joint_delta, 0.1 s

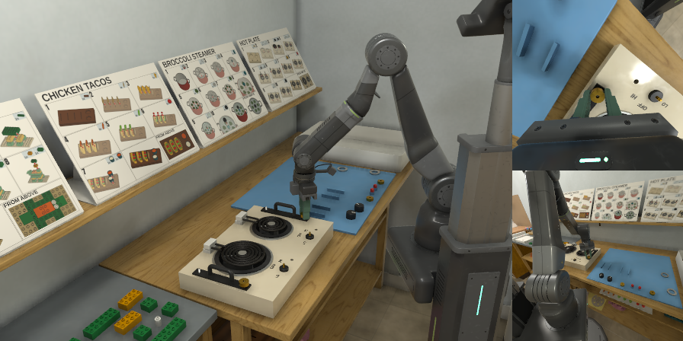R joints -81 34 103 0 44 162, 189 396 81, 0 0 -100, -99 -16 0, 26. Torso joints 454. Base. Camera -1191 588 830, 92 -3 -39, -4 -100 -3

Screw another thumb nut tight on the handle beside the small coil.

R500498499500503545515
